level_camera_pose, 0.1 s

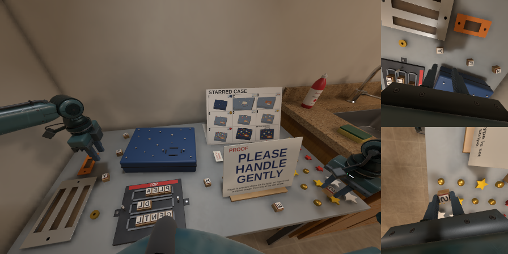R 500 469 233, 1 100 1, -42 0 91, 27. L -358 406 343, 1 100 0, -15 0 99, 35. Base. Camera 551, 0 62 78, 100 0 0
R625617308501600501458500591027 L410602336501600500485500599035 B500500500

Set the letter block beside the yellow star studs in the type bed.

R614607308500600500442500582000
